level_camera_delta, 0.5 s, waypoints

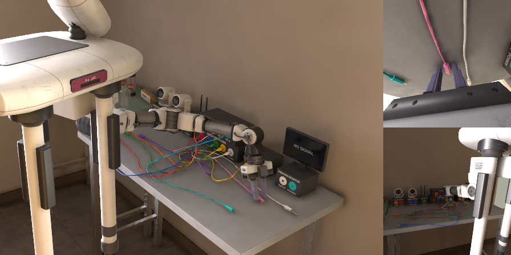R 301 860 1394, 18 92 -34, 88 0 47, 26. Base. Camera 1729, 2 40 92, 100 -6 0

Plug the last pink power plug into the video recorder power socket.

R500501500500500500474 B500500500
